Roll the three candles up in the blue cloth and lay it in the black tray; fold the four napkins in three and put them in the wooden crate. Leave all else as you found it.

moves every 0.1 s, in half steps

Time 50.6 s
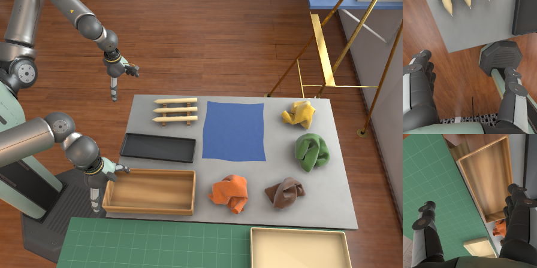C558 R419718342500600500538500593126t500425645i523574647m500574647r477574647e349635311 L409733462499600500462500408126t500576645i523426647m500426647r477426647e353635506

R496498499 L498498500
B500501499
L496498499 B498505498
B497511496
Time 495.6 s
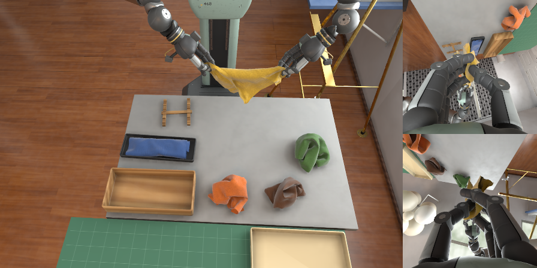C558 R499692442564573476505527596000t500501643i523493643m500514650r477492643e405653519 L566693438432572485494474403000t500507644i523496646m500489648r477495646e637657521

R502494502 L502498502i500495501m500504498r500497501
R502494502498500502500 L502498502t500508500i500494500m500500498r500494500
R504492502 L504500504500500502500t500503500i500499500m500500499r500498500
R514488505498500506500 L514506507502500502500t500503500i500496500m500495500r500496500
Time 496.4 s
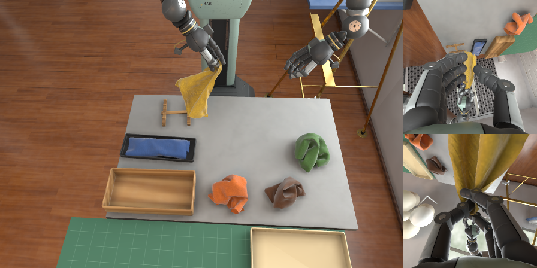C558 R509687443556579473502531595000t500501643i523493643m500514650r477492643e416645516 L575698440429570490495480402012t500516645i523486646m500486647r477486647e639660523

R569474509491498520500 L555544515514502507500t500506500i500493500m500493500r500493500e502506500
R561480509491496518500 L537550516512502507500t500509500i500490500m500490500r500490500
R557484509491494518500 L521558519512502505500t500511500i500489500m500489500r500489500
R552488507491494518500 L509566518512500503500t500509500
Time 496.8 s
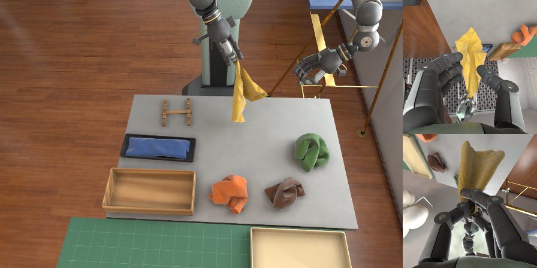C558 R523683444545584469494537593000t500501643i523493643m500514650r477492643e433636514 L584709443425566498494490401028t500523645i523477646m500477647r477477647e641663524

R550490507491492518500e582466506 L501570516512500503500i500495500m500495500r500495500
R546490508493492518500 L499566516510500501500
R540492506493494516500 L499558514510500501500
R530494506493496510500 L499544512508500502500
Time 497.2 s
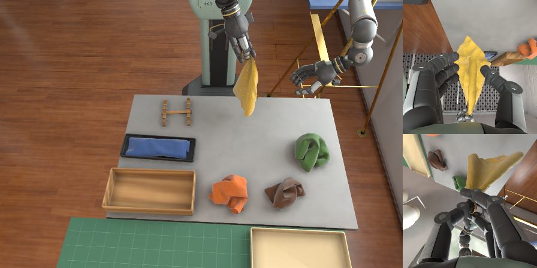C558 R532681445536588467484540590000t500501643i523493643m500514650r477492643e450629516 L585722446424565502494497400038t500529645i523473646m500473647r477473647e642670523

R520494505494496508500 L496532508504500502500
R508496504 L496514506
R502498504 L498502504500500500500
hold
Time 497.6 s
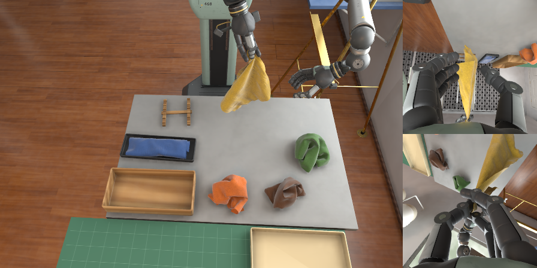C558 R537681445532588465480542589000t500501643i523493643m500514650r477492643e455628517 L585728447423564504494500400039t500529645i523472646m500473647r477472647e643672523

L496498502
hold
hold
hold
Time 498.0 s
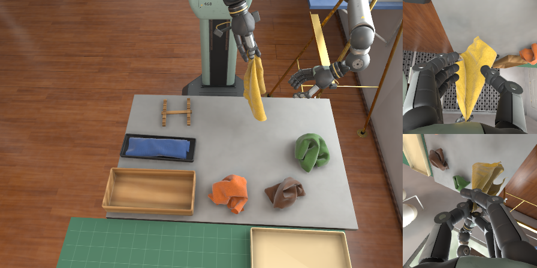C558 R537681445532588465480542589000t500501643i523493643m500514650r477492643e454628517 L585728447423564505494500400039t500529645i523472646m500473647r477472647e643672523

hold
hold
hold
hold
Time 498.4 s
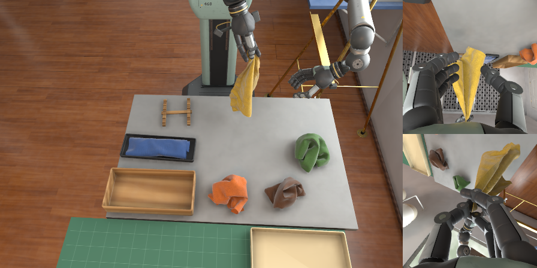C558 R537681445532588465480542589000t500501643i523493643m500514650r477492643e454628517 L585728447423564505494500400039t500529645i523472646m500473647r477472647e643672523

hold
hold
hold
hold
